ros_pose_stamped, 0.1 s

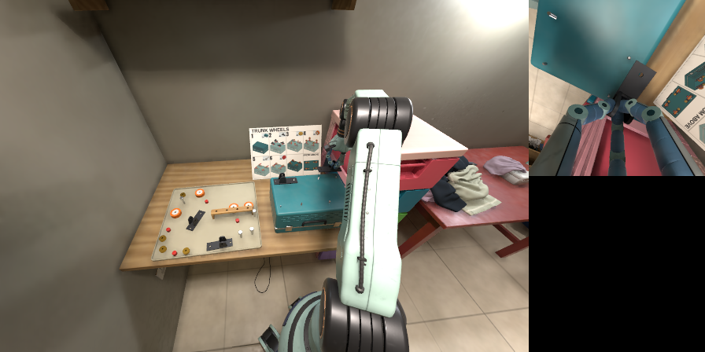R 339 -479 229, -7 6 -100, 82 -56 -9, 0, tips 0 -10 147, 6 4 146, -5 4 146. Base. Camera 38 160 757, 58 -44 -69, -60 -80 0
pose: {position: {x: 0.3394, y: -0.4785, z: 0.2291}, orientation: {x: -0.884, y: -0.465, z: 0.019, w: 0.041}}
gripper: {position: 0.0003}
thumb: {thumb_x: 0.0000, thumb_y: -0.0104, thumb_z: 0.1466}
index: {index_x: 0.0058, index_y: 0.0042, index_z: 0.1463}
middle: {middle_x: -0.0053, middle_y: 0.0043, middle_z: 0.1464}
base: {forward: 0.0000, left: 0.0000, turn_left: 0.000}

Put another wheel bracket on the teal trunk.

pose: {position: {x: 0.3393, y: -0.4781, z: 0.2253}, orientation: {x: -0.884, y: -0.465, z: 0.021, w: 0.039}}
gripper: {position: 0.0066}
thumb: {thumb_x: 0.0000, thumb_y: 0.0052, thumb_z: 0.1380}
index: {index_x: -0.0115, index_y: -0.0073, index_z: 0.1331}
middle: {middle_x: 0.0133, middle_y: -0.0075, middle_z: 0.1330}
